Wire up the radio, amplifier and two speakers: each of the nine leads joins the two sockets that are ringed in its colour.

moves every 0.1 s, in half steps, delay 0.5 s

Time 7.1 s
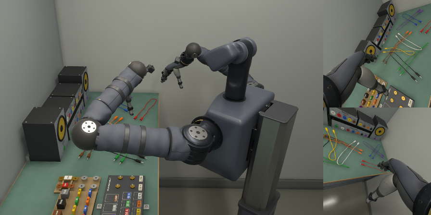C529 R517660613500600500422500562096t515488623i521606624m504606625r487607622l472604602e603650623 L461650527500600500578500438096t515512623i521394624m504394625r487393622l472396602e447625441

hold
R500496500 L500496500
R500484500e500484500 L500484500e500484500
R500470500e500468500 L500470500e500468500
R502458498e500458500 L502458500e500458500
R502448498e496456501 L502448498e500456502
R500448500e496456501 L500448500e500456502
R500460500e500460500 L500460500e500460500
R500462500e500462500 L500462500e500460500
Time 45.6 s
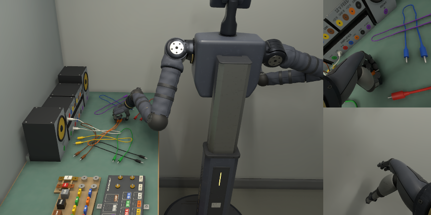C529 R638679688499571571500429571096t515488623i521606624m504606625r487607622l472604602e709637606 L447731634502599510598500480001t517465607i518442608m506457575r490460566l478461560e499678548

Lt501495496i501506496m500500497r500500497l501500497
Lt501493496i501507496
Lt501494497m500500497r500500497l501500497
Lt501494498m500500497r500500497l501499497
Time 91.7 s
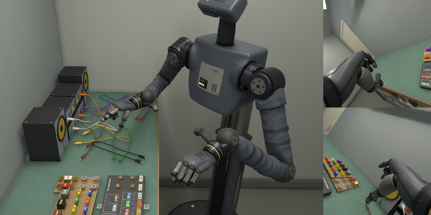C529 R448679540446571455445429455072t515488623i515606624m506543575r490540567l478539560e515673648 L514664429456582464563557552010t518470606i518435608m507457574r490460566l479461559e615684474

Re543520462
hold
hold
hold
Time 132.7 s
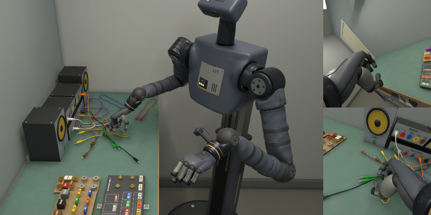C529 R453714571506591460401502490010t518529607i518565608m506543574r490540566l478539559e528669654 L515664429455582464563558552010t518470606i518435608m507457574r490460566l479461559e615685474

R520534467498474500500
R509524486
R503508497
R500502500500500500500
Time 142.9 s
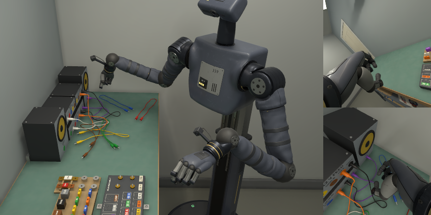C529 R421693659471592473476520595010t517529606i517564608m506544572r490540562l478539557e518672651 L514664429456582464563557552010t518470606i518435608m507457574r490460566l479461559e615685474

R602552468504450509500
R600554468504452509500
R595556467502452510500
R590554471500456510500
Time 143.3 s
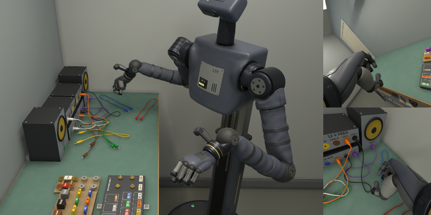C529 R445701651477592469440511579010t517529606i517564608m507544574r490540565l478539560e551670648 L515664429456582464563557552010t518470606i518435608m507457574r490460566l479461559e615685474

R573544480500466508500e542434507
R550532487499476504500e525470495
R523516491500486502500e510494492
hold
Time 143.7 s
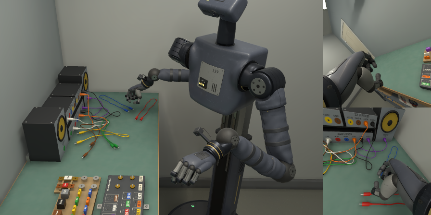C529 R465711644482592466417505556010t517529606i517564608m507543574r490540566l478539560e572661643 L515664429456582464563557552010t518470606i518435608m507457574r490460566l479461559e615685474

hold
R500500500
R500502500498500500500
R498512492496500501500
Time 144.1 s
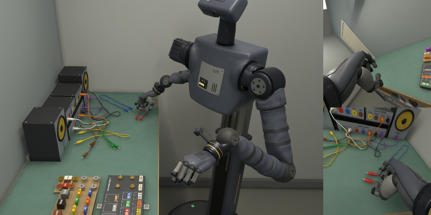C529 R479719640485591462407500536010t517529606i517564608m507543574r490540566l478539560e583647642 L515664429456582464563558552010t518470606i518435608m507457574r490460566l479461559e615685474

R494522483492498502500
R491534477491496504500
R491540477491496504500
R495538485493498504500
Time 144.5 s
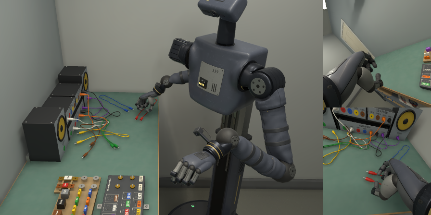C529 R479719640486591462406500535010t517529606i517564608m507543574r490540566l478539560e583647642 L514664429456582464563557552010t518470606i518435608m507457574r490460566l479461559e615685474

R499532494
R503520497
R511516494
R513518493t501500500
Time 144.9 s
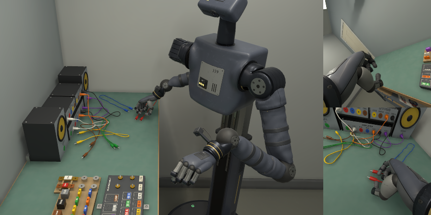C529 R478726635485588456406500533010t517529606i517564608m507543574r490540566l478539560e580650644 L514664429456582464563557552010t518470606i518435608m507457574r490460566l479461559e615685474

R511516496i500502501
R511514496i499503502
R507508496
Rt500500501
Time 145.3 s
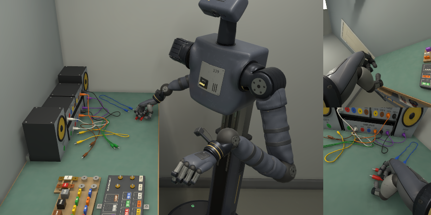C529 R478729634482588455406498533009t517529606i518563607m507543574r490540566l478539560e580651643 L515664428455582464563558552010t518470606i518435608m507457574r490460566l479461559e615684474

R506504499
hold
R504506499i500499500
Rt499499501
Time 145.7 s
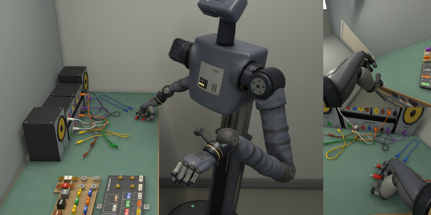C529 R480730634483587455406499533010t518530606i518565608m507544574r490540566l478539560e581651643 L514664429456582464563557552010t518470606i518435608m507457574r490460566l479461559e615685474

Ri500498500
Rt499500501
R500506500t500504500i501495500
R494506501500500498500
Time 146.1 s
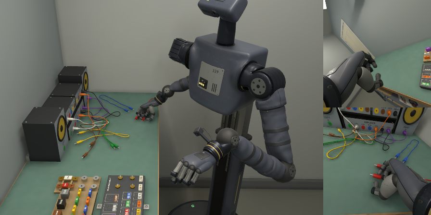C529 R480730633483587455406499533010t518530606i517566608m507544574r490540566l478539560e581650643 L515664429456582464563557552010t518470606i518435608m507457574r490460566l479461559e615685474

R492506502i500499500
Ri499502500
hold
Rt499499500i500500501
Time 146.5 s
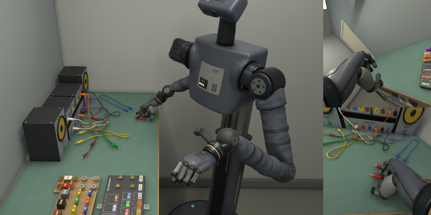C529 R480730633484587454406499533009t518530606i518565608m507544574r490540566l478539560e581650643 L515664429455582464563557552010t518470606i518435608m507457574r490460566l479461559e615685474

Rt500504498i501493498m500500498r500500499l501500499
Rt500511495i502488495m500500497r500500497l501500497
R500488500t501516492i503485492m500500497
R500462500i503487493m500500497r500500497l501500497
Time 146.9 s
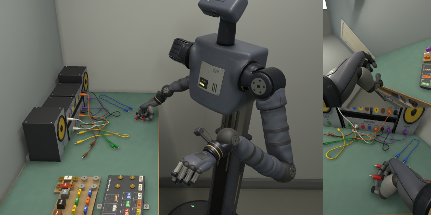C529 R480731634484588454406500533005t518533606i518563607m507543574r490540566l478539560e580651643 L515664429455582464563558552010t518470606i518435608m507457574r490460566l479461559e615685474

R482450494500508498500t501512494i502489495m500500497r500500497l501501497e509498492
R458458484499522496500t500507497i501493498m500500497e499538467
R438468478499530496500t500504498i501495499m500500497r500500497l500500498e487570448
R420480472501540494500i501495498m500500497l500500498e462596437
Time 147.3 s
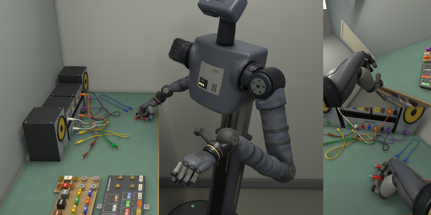C529 R479730634484588454406500533000t518536605i519558606m507543571r490540563l479539557e580651643 L514664429456582464563557552010t518470606i518435608m507457574r490460566l479461559e615685474

R403492468500550492500m500500497r500501497l500500498e431612437
R390496466498558492500t500508496i501492496m500500497l500501498e400612446
R384498464498560490500t501510495i502490495e375596461
R379498462498560490500t501511494i502489494m500501498r499501499l500501499e352578478
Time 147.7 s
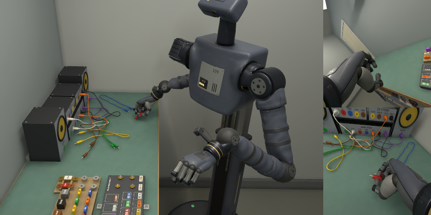C529 R471721631480588456411502545000t518536605i518558607m507544568r490540560l479540554e580657637 L515663429455582464563558552010t518470606i518435608m507457574r490460566l479461559e615685474

R379498462496560493500t501513493i502488493l500501499e337558492
R379498462496562493500t502515492i503487492m500501499r500501499e329542484
R381496462494562493500t502516491i503486491r500502499l500501499e329532445
R384502464495558495500e343520415
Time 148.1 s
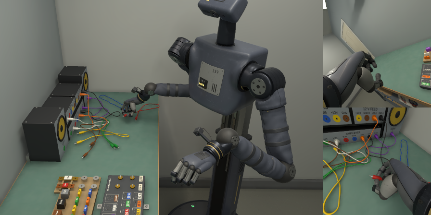C529 R449720624470589465436508577000t518536605i518558607m507544564r490541557l479540552e560680626 L515663429455582464563558552010t518470606i518435608m507457574r490460566l479461559e615685474

R388512465495550495500e358502410
R411524474495534497500e394490433
R442534488498516498500e440488466
R473530498
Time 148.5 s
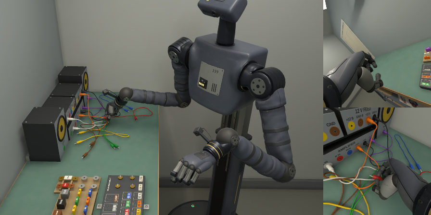C529 R425719617462590476472513595000t518536605i519558607m507545563r490542556l478541551e533689623 L514663429456582464563558552010t518470606i518435608m507457574r490460566l479461559e615685474

R492514500
Rt501513493i502488494
Rt501509495i501492496
Rt501507497i501494498
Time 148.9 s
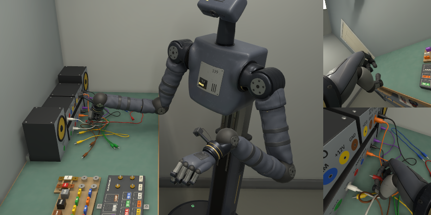C529 R403723611459590486504517598000t518536606i519558607m507545563r490543556l478542551e503690606 L514664428456582464563557552010t518470606i518435608m507457574r490460566l479461559e615685474

R496500501498502500500
R484500501493504497500i501493497
R471500500491504494500
R467500499489504494500
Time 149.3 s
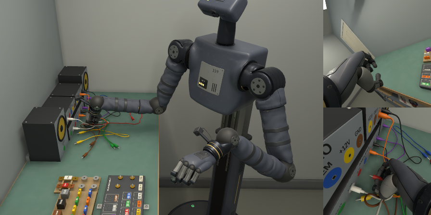C529 R401726611459590486504517598000t518536606i519558607m507545563r490543556l478542551e499689605 L515664429456582464563557552010t518470606i518435608m507457574r490460566l479461559e615685474

R471500498489504494500
R480498500
R488498501
R494500501
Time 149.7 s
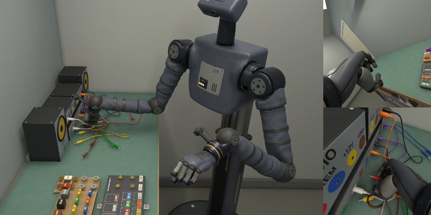C529 R398726611460590483507521598001t518535606i518558607m507545563r490543556l478542551e495688603 L515664429455582464563558552010t518470606i518435608m507457574r490460566l479461559e615685474

R496500501
hold
hold
R496500501
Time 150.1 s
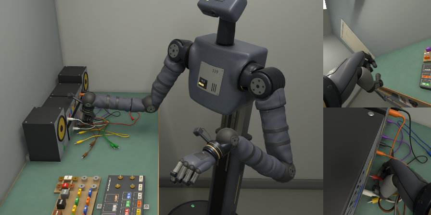C529 R393726611462590479509526596001t518535606i518558607m507545563r490543556l478542551e489685602 L514664429456582464563557552010t518470606i518435608m507457574r490460566l479461559e615685474

R492500500t501511494i502490494
R485500499t502514492i503487492
R482500500t503517490i504484490
R480500500t504520487i504482488
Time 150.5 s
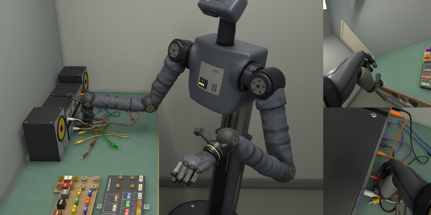C529 R393726611462590479509526596001t518536606i518558607m507545563r490543556l478542551e489685602 L515664429456582464563557552010t518470606i518435608m507457574r490460566l479461559e615685474

R478498501t505522485i505480486
R478500501t505525483i505478484
R478498501t506527481i506476482
R478498501
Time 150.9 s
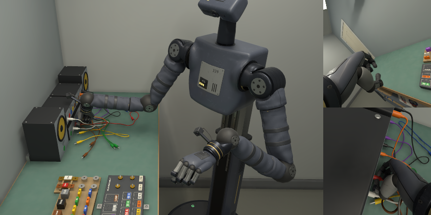C529 R391726611463590479509526596000t517536606i518558607m507545563r490543556l478542551e487684602 L515664429455582464563558552010t518470606i518435608m507457574r490460566l479461559e615685474

R478500501t506526481
hold
R480500502
hold
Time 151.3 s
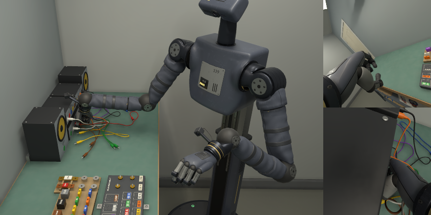C529 R390726611463590479509526596000t516537605i519558607m507545563r490543556l478542551e485683601 L515664429455582464563558552010t518470606i518435608m507457574r490460566l479461559e615685474

hold
R494500501t504514492i503486492
R504500501t501500500i500499500
R506500499t500498500i500501500
R506498499500500498500t500498500i500502500
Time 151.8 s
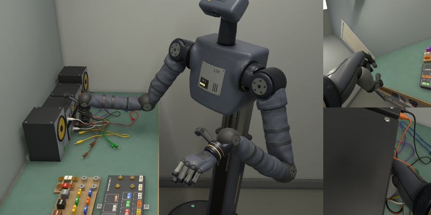C529 R389726610462590480510526596000t513538604i518558607m507545563r490543556l478542551e485683601 L515664429455582464563558552010t518470606i518435608m507457574r490460566l479461559e615685474

R517482503t500497500i500503499
R535464509t500495500i499504499m500499503r500499502l500499501
R563454515500494500500t502495501i499504500m500499507r500496504l501497503
R584452521502486500500t503497501m500498507r500499505l500499504e575526543
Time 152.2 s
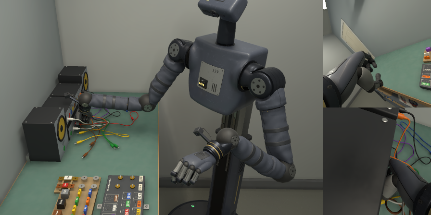C529 R389726611462590480509526596001t514536605i518559608m507545563r490543556l478542551e486684601 L514664429456582464563557552010t518470606i518435608m507457574r490460566l479461559e615685474

R585468527504466501500m500500506r500499503l501499503
R574486531507444503500m500500505r500501504l501500506
R565496535509436502500
R560498534507434505500t501500500r500501503l500500504
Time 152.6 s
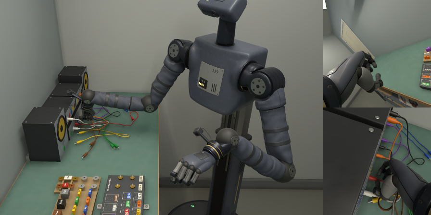C529 R397720612463590479508526596008t514531605i518564607m507544566r490542558l478540552e492686604 L514664428456582464563557552010t518470606i518435608m507457574r490460566l479461559e615685474

R559500535505434505500r500500502e593472592
R560498534505434505500e590460593
R560498532506436507500r500499501e586448588
R560500532504436507500r500499501
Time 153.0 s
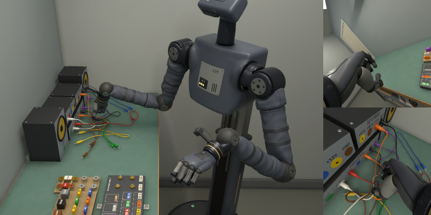C529 R414715618470591471473521594009t517530606i518565607m507543573r490541563l479539558e512689619 L515664429455582464563557552010t518470606i518435608m507457574r490460566l479461559e615685474

R558500533504434507500
R558498533502434508500
R560498532500434508500e548410573
R560500532500436508500e540434545
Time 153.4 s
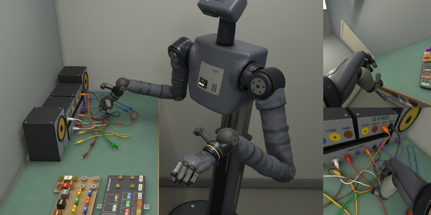C529 R426715625482592464435516574009t517530606i518565607m507543574r490541565l478539560e528684634 L514664429456582464563557552010t518470606i518435608m507457574r490460566l479461559e615685474

R560500532500436508500e533474509
R558500531497434507500e524506487
R557500527495436507500e510524478
R552502524496440509500e499514488
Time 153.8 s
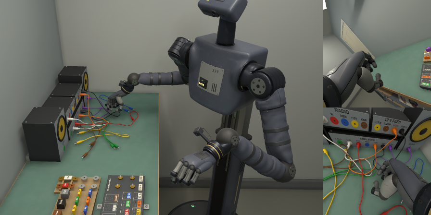C529 R441715632497592461405509529009t518530606i518565607m507543574r490540566l478539560e546663656 L514664429456582464563557552010t518470606i518435608m507457574r490460566l479461559e615685474

R539518518497456507500e491506498
R521532512498474502500
R509524502498488500500
R502508500
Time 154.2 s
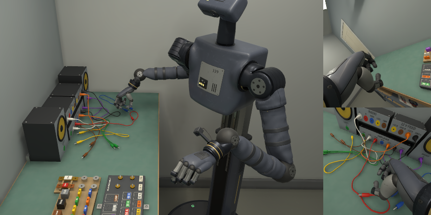C529 R454714639510592461402503482009t518530606i518565607m507543574r490540566l478539560e551662655 L515664429456582464563557552010t518470606i518435608m507457574r490460566l479461559e615685474

hold
hold
R504512491
R510526479
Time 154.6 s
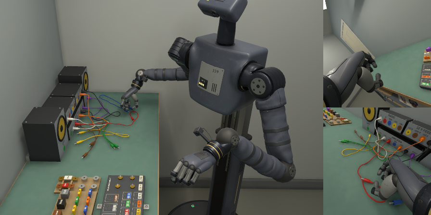C529 R460719642516591463408500460009t517530606i518565607m507543574r490540566l478539560e550663655 L515664429456582464563558552010t518470606i518435608m507457574r490460566l479461559e615685474

R513536473
R513542473
R510542479
R504534489
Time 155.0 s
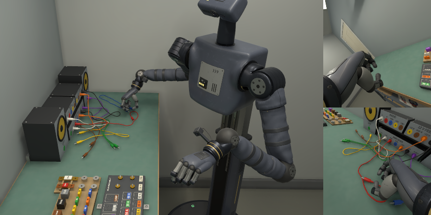C529 R461720641516591462408500460009t518530606i518565607m507543574r490540566l478539560e549664654 L515664429456582464563557552010t518470606i518435608m507457574r490460566l479461559e615685474

R502520498
hold
hold
Rt499499501
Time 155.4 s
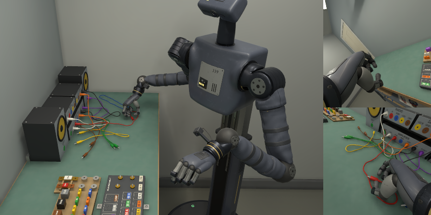C529 R463729636516591462408500460009t518530606i518565607m507543574r490540566l478539560e551667650 L515664429456582464563557552010t518470606i518435608m507457574r490460566l479461559e615685474

Rt499504501i500496501
hold
Ri501495500
Ri501495500
Ri501495500
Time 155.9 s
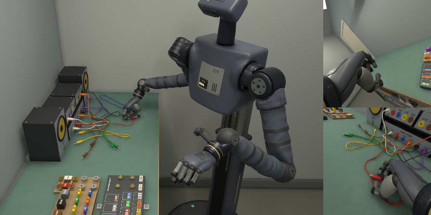C529 R463731635516591463408500460009t518530606i518565607m507543574r490540566l478539560e551668650 L515664429455582464563558552010t518470606i518435608m507457574r490460566l479461559e615685474

Rt500503500i499500500
Rt499502498i500497498
Rt500510495i501491495m500500498r500500498l501500498
Rt501515492i503485491m500500497r500500497
Rt501516492i503485491m500500497r500500497l501500497
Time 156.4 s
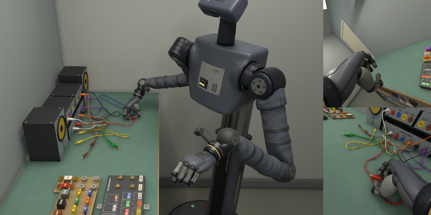C529 R464730636516591463408500460005t518531607i518560608m507543574r490540566l478539560e551668650 L515664429455582464563558552010t518470606i518435608m507457574r490460566l479461559e615685474

Rt501516492i503486492m500500497r500500497
Rm500500497r500500497l500500498
R498498498t501516492i503485491m500500497r500500497l500500498
R498480498m500500497r500500497l500500498
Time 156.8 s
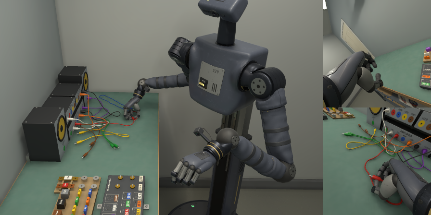C529 R464731636516591463408500460001t518533605i519556607m507543572r490540565l479539559e551668650 L515664429455582464563558552010t518470606i518435608m507457574r490460566l479461559e615685474

R497456497502504498500t501515493i503486492m500500497l500501498
R486440484503522495500t501510495i502490495m500500497r500501497l500501498
R473440471503540493500t501507497i502492497m500500497l500501498
R463454459505554493500m500501498l500501498
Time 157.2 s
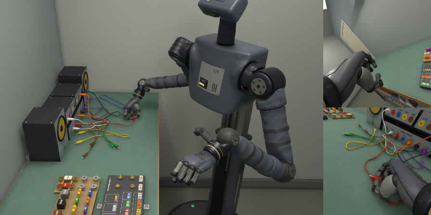C529 R464731635516591463408500460000t518534605i519556607m507543568r490540561l479539556e551668649 L515664429455582464563558552010t518470606i518435608m507457574r490460566l479461559e615685474

R455470452504562491500t501509495i501490494r499501499l500501498e504528471
R452478449502564489500t501511494i501489493m500501499e488550452
R453478451501564487500t501513493i502487492r500501499e474550454
R453478453499566488500t502515492i503486491r500502499e458538474
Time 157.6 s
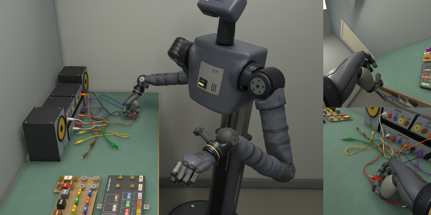C529 R462723634515592463406502466000t517535606i519556608m507543565r490540558l479540553e553665651 L514664429456582463563557552010t518470606i518435608m507457574r490460566l479461559e615685474

R453478453500566490500t502516491i501485490e443540473
R451478453498566490500t503517490i502484489e429556448
R451476453496566489500e418562423
R453476451496566489500e410556413
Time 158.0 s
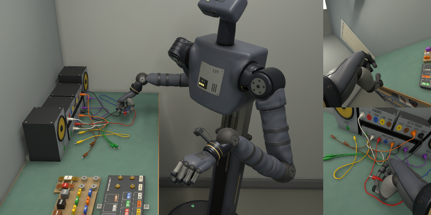C529 R453715624505592461401509509001t518534606i519556608m507544563r490542556l478542551e554671645 L515664429456582464563557552010t518470606i518435608m507457574r490460566l479461559e615685474

R452478449496564489500e405544410
R452480449492564491500e401528421
R453478451492564491500e401516429
R453478451490564492500e401506429
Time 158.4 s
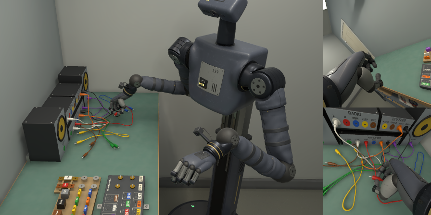C529 R442710614493592461418517554001t517534606i519556608m507545563r490543556l478542551e543681636 L515664429456582464563558552010t518470606i518435608m507457574r490460566l479461559e615685474

R449480452491562494500t502515492i502486491e408498422
R430486462493550495500t503516491i503485490e409488421
R414492471493536497500t502512494i501489493e413478427
R421500486496518499500t502508496i501493496
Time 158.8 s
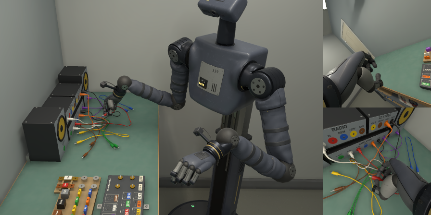C529 R430705601479590463460527588001t517534606i519556608m507545563r490543556l478542551e517691614 L514664429456582464563557552010t518470606i518435608m507457574r490460566l479461559e615685474

R442504496t502510495i500491494
R470502502500500502500t503511494i497490494
Rt503510494i500490494
Rt502509495i499492495m500501500
